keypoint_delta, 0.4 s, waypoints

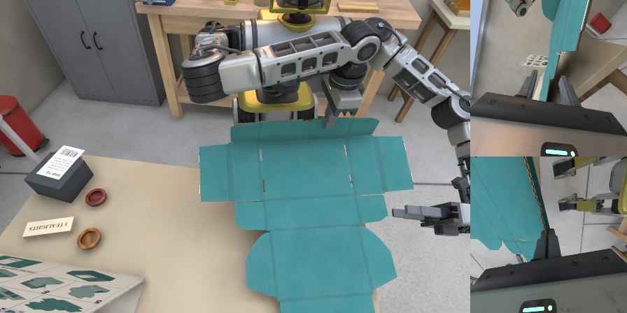R 227 453 499, 0 100 5, -7 -5 100, 2. L 404 585 324, -99 -6 10, -2 93 36, 44. Base. Camera 681, -1 76 65, 100 1 0

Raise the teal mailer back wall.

R500500500500500505500500496 L449519493500497500501498497
